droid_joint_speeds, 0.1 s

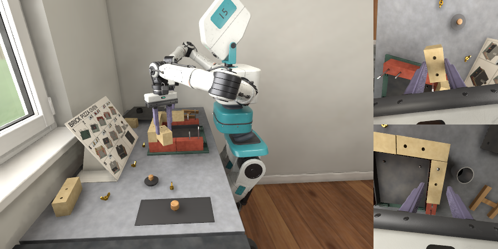R joints 129 27 -113 109 -58 78 72, 385 -92 169, 0 -1 -100, -1 -100 1, 59. L joints 124 61 -109 110 109 -94 -17, 411 295 171, 1 0 -100, 91 43 1, 44. Torso joints 355. Base. Camera 321 1106 521, -1 -93 -37, -100 3 -3

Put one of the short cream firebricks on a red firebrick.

[0.00, 0.00, 0.00, 0.00, 0.00, 0.00, 0.00, 0.54, 0.11, -0.11, 0.38, 0.20, 0.29, -0.35, -1.04, 0.74, 0.000, 0.000, 0.000, 0.00]
